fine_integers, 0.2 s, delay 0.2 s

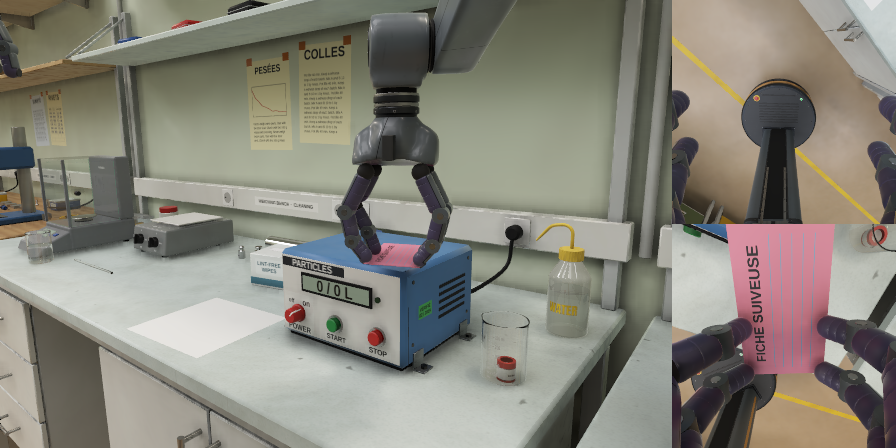R 514 -610 1107, 0 0 -100, -38 -93 0, 52, tips 22 -35 176, 22 37 176, -22 37 176, -22 -37 176. L 534 -28 1360, 0 0 -100, 0 -100 0, 151, tips 22 88 176, 22 -88 176, -22 -88 176, -22 88 176. Camera -144 -481 1270, 98 -7 -19, -8 -100 -2
51376,-60997,110652,-30792,6046,53,5202,2214,-3453,17589,2211,3669,17621,-2211,3666,17624,-2211,-3709,17581,53359,-2830,135952,31408,-2,-7,15130,2211,8760,17589,2211,-8760,17589,-2211,-8762,17588,-2211,8767,17586

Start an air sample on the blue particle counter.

51647,-70716,109287,-31290,3391,1,3746,2214,-3062,17504,2211,3007,17510,-2211,3005,17516,-2211,-3003,17430,53405,-2843,135937,31414,-4,-8,15130,2211,8760,17589,2211,-8760,17589,-2211,-8762,17588,-2211,8767,17586
